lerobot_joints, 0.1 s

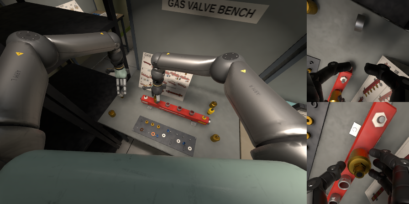R joints 85 4 -105 68 -73 2 144, 567 -1 124, -1 1 -100, 98 19 -1, 52, tips 0 -33 145, 23 30 147, 0 37 147, -23 28 146. L joints 96 25 -117 67 -69 14 -47, 647 234 179, 1 0 -100, 100 0 1, 22, tips 0 21 129, 23 -103 129, 0 -19 131, -23 -102 129. Torso joints 899. Base. Head 2 57. Camera 127 4 752, 54 2 -84, 4 -100 0
{"right_j1.pos": 85.2, "right_j2.pos": 4.3, "right_j3.pos": -105.5, "right_j4.pos": 68.0, "right_j5.pos": -73.2, "right_j6.pos": 1.9, "right_j7.pos": 143.8, "right_grip.pos": 42, "right_thumb_x.pos": 0.0, "right_thumb_y.pos": -32.9, "right_thumb_z.pos": 144.8, "right_index_x.pos": 23.0, "right_index_y.pos": 29.7, "right_index_z.pos": 146.5, "right_middle_x.pos": 0.0, "right_middle_y.pos": 37.2, "right_middle_z.pos": 147.1, "right_ring_x.pos": -23.0, "right_ring_y.pos": 27.6, "right_ring_z.pos": 145.8, "left_j1.pos": 96.4, "left_j2.pos": 25.4, "left_j3.pos": -116.6, "left_j4.pos": 67.1, "left_j5.pos": -69.3, "left_j6.pos": 14.1, "left_j7.pos": -47.1, "left_grip.pos": 17, "left_thumb_x.pos": 0.0, "left_thumb_y.pos": 20.5, "left_thumb_z.pos": 128.6, "left_index_x.pos": 23.0, "left_index_y.pos": -102.8, "left_index_z.pos": 129.0, "left_middle_x.pos": 0.0, "left_middle_y.pos": -19.0, "left_middle_z.pos": 130.9, "left_ring_x.pos": -23.0, "left_ring_y.pos": -102.4, "left_ring_z.pos": 129.0, "t1.pos": 899.0, "forward.pos": 0.0, "left.pos": 0.0, "turn_left.pos": 0.0, "pan.pos": 2.5, "tilt.pos": 57.0}

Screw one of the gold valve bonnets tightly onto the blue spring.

{"right_j1.pos": 88.0, "right_j2.pos": 4.0, "right_j3.pos": -110.9, "right_j4.pos": 70.0, "right_j5.pos": -68.8, "right_j6.pos": 5.7, "right_j7.pos": 119.6, "right_grip.pos": 48, "right_thumb_x.pos": 0.0, "right_thumb_y.pos": -37.9, "right_thumb_z.pos": 144.8, "right_index_x.pos": 23.0, "right_index_y.pos": 35.7, "right_index_z.pos": 146.5, "right_middle_x.pos": 0.0, "right_middle_y.pos": 39.2, "right_middle_z.pos": 147.1, "right_ring_x.pos": -23.0, "right_ring_y.pos": 37.6, "right_ring_z.pos": 146.8, "left_j1.pos": 96.3, "left_j2.pos": 25.4, "left_j3.pos": -116.6, "left_j4.pos": 67.0, "left_j5.pos": -69.2, "left_j6.pos": 14.1, "left_j7.pos": -47.1, "left_grip.pos": 17, "left_thumb_x.pos": 0.0, "left_thumb_y.pos": 20.4, "left_thumb_z.pos": 128.6, "left_index_x.pos": 23.0, "left_index_y.pos": -102.8, "left_index_z.pos": 129.3, "left_middle_x.pos": 0.0, "left_middle_y.pos": -19.1, "left_middle_z.pos": 130.8, "left_ring_x.pos": -23.0, "left_ring_y.pos": -101.7, "left_ring_z.pos": 129.6, "t1.pos": 899.9, "forward.pos": -0.2, "left.pos": -0.2, "turn_left.pos": 0.0, "pan.pos": 2.5, "tilt.pos": 57.0}
